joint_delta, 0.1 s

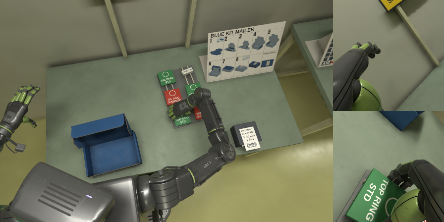R joints 22 56 -25 78 96 -87 -95, 393 -374 834, 0 0 -100, -10 99 0, 86, tips 16 -11 123, 21 90 125, 4 90 125, -13 90 122, -28 106 101. L joints 8 57 7 131 65 -49 8, 463 239 1122, 51 -30 -80, -70 40 -59, 96, tips 15 36 106, 21 -130 107, 4 -131 108, -12 -131 104, -30 -124 84. Torso joints 476. Base. Camera 51 -232 1945, 33 -6 -94, -20 -98 0

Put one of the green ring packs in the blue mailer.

R507523514537517481533485t498512503i500493500m500495500r500496500l500500500 L499500501500500500500500t500500499i500500500m500500500r500500500l500498499 B500500500
